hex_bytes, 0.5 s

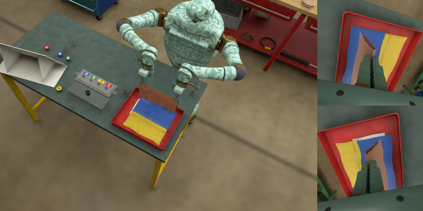R 17 1232 891, -13 95 -27, 44 30 84, 3. L 212 1233 787, -13 96 -26, -43 -29 -85, 3. Base. Camera 2271, 8 85 52, 100 -9 0

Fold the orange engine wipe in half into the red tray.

80A4779839DB8067ECF6A807B8797E61B81C816F69800800800
